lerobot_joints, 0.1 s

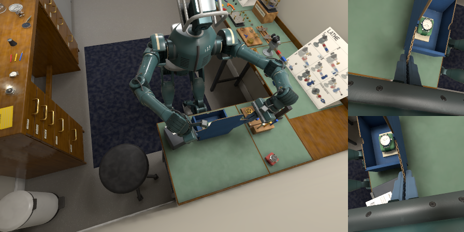R joints 99 24 -74 53 -68 96 -60, 584 -114 150, -4 50 -86, 100 9 1, 2. L joints 98 36 -72 69 -70 93 -45, 559 158 153, 5 -49 -87, -99 -10 0, 2. Torso joints 251. Base. Camera 834 -306 897, -43 13 -89, 18 98 6
{"right_j1.pos": 99.1, "right_j2.pos": 24.1, "right_j3.pos": -73.9, "right_j4.pos": 52.8, "right_j5.pos": -67.7, "right_j6.pos": 96.4, "right_j7.pos": -59.9, "right_grip.pos": 2, "left_j1.pos": 97.8, "left_j2.pos": 36.0, "left_j3.pos": -71.9, "left_j4.pos": 69.1, "left_j5.pos": -69.8, "left_j6.pos": 93.5, "left_j7.pos": -45.0, "left_grip.pos": 2, "t1.pos": 251.2, "forward.pos": 0.0, "left.pos": 0.0, "turn_left.pos": 0.0}

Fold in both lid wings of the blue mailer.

{"right_j1.pos": 99.3, "right_j2.pos": 27.6, "right_j3.pos": -74.9, "right_j4.pos": 61.3, "right_j5.pos": -69.6, "right_j6.pos": 92.4, "right_j7.pos": -49.0, "right_grip.pos": 0, "left_j1.pos": 98.8, "left_j2.pos": 38.9, "left_j3.pos": -74.2, "left_j4.pos": 75.5, "left_j5.pos": -70.5, "left_j6.pos": 89.3, "left_j7.pos": -35.1, "left_grip.pos": 0, "t1.pos": 252.8, "forward.pos": 0.1, "left.pos": 0.2, "turn_left.pos": 0.0}
